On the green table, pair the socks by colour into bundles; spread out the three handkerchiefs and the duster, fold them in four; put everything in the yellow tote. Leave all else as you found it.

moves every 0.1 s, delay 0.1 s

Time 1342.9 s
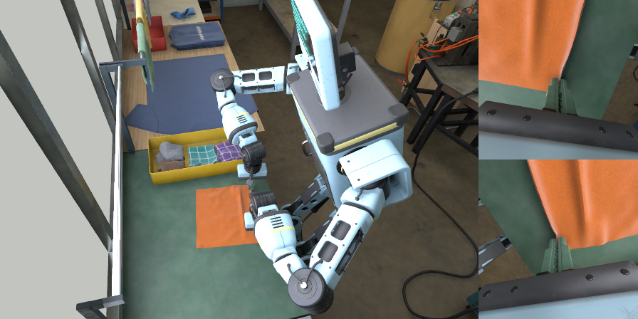C549 R518771449500600500401500490003e489690515 L524771394500600500600500510002e550707321

R492480499 L492479500
R490480499 L490479499500499499500
R488480499500500499500 L488481498500499498500
R486481499500500498500 L485482498500500498500
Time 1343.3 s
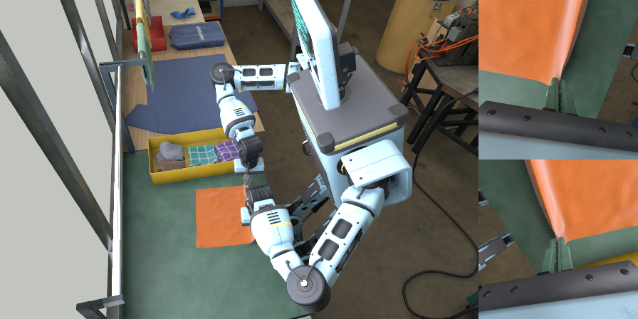C549 R514762448500600500401500490003e488685517 L520762393500600500599500511002e548703321

R483482498500500497500 L483482499500500497500
R481483498500500497500 L480483498501500497500
R479485498500500497500e500488504 L478485497501500497500
R478486497501500497500 L477487498500500497500
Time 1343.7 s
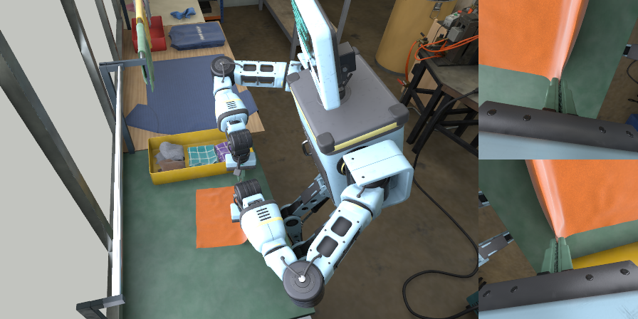C549 R507755448504600500401504489003e488680520 L512754392504600501599496510002e544699322

R477490497501500497500 L477490498500500497500
R477494498500500497500 L477493497500500497500e490492508
R478499498500500496500 L477499497500500496500e490494509
R478503498500500496500 L477504498500500496500
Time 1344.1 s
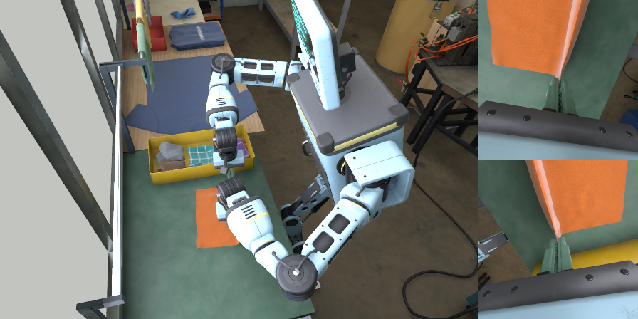C549 R497751446509600501401509490003e488677520 L502750391509600501599491510002e540696325

R478508498500500495500 L477509498501500496500
R477511498500500495500 L477510497501500496500
R477512497501500496500 L477512497500500496500
R479513497501500496500 L478514498500500496500
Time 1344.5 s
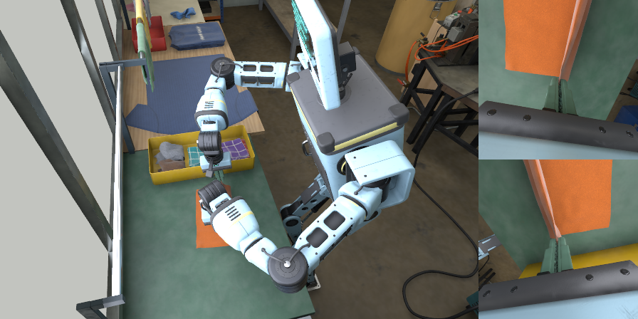C549 R487755445516599502402516489003e488680519 L492754390516599502598484510002e535697330

R480514498500500497500 L479514498500500496500
R481515498500500497500 L480514498500500497500
R481516499500500497500 L482516498500500497500
R483517499500500497500 L483517498500500498500
